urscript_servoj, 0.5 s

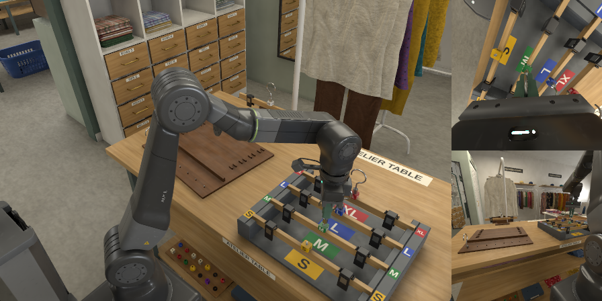R joints 32 31 75 0 74 28, 461 -326 147, 0 1 -100, 87 50 1, 3. Torso joints 343. Base. Camera -177 -564 834, 59 54 -59, 65 -76 -5
servoj([0.5590, 0.5420, 1.3046, 0.0066, 1.2950, 0.4863])
rq_move(247)
set_torso([0.343])
set_base([0.000, 0.000, 0.0000])

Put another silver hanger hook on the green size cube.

servoj([0.5584, 0.5558, 1.3250, 0.0063, 1.2600, 0.4866])
rq_move(255)
